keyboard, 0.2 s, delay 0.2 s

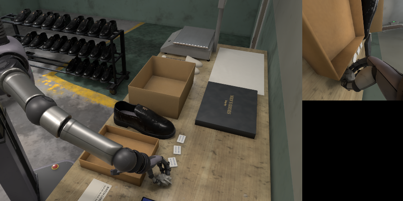R 41 726 519, 47 86 -22, 43 0 90, 33, tips 13 15 105, 18 60 106, 3 62 106, -10 56 102. Camera 750, 1 60 80, 100 -1 0

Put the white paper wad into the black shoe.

> x6 thumb 0 2 -1 index 0 -1 -1 middle 0 -1 -1
